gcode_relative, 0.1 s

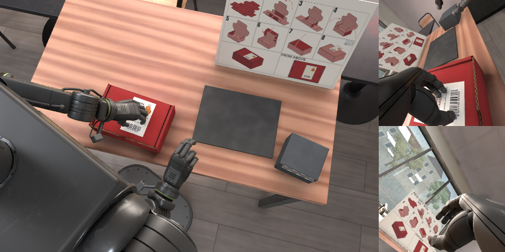R 295 -95 960, 88 3 -48, 47 15 87, 28, tips 12 19 105, 20 59 106, 5 60 105, -8 34 55, -18 33 50. L 269 101 886, 1 0 -100, -79 61 -1, 33, tips 12 -17 105, 18 -62 106, 3 -62 105, -11 -62 102, -23 -64 92. Base. Camera 138 -223 1812, 23 19 -95, 61 -80 -1

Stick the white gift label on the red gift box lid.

T1 G91 G1 X0.4 Y-0.1 Z-0.2 A0.0 B0.0 C0.0 S52.2
T1 M100 (thumb) 0.0 -5.4 0.0
T1 M100 (index) 0.0 5.8 0.0
T1 M100 (middle) 0.0 5.6 0.0
T2 G91 G1 X-2.1 Y16.3 Z8.6 A0.0 B0.0 C0.0 S63.6
T2 M100 (thumb) -0.1 3.8 0.2
T2 M100 (index) 0.4 -6.5 -0.6
T2 M100 (middle) 1.1 -7.2 -0.5
T2 M100 (ring) 0.0 -4.7 0.0
T2 M100 (little) 0.0 -4.6 -1.0
